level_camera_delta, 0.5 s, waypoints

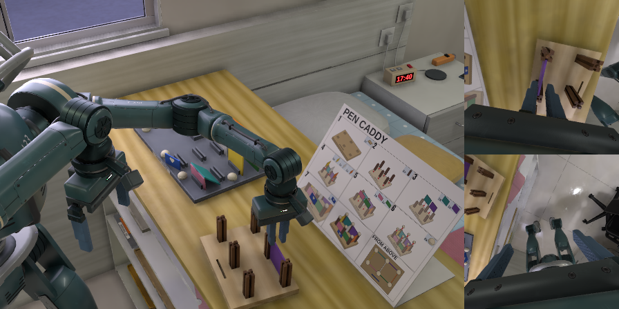R -217 649 663, 0 100 0, -37 0 -93, 110. L 106 865 831, 0 100 1, -95 0 -31, 16. Base. Camera 980, 0 60 80, 100 -1 0

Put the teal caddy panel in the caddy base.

R500500500 L459482576507535498561 B500500500
